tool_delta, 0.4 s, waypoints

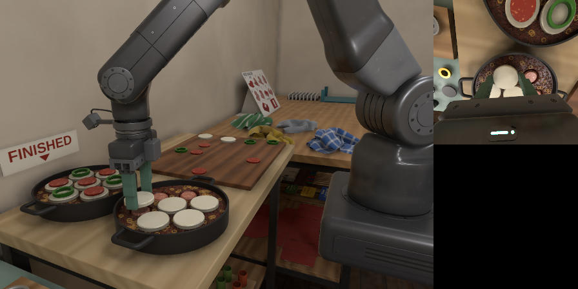R -154 259 522, 0 100 0, 17 0 98, 57. Base. Camera 320, 0 29 96, 100 1 0

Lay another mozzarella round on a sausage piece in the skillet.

R501500517500500499504 B500500500
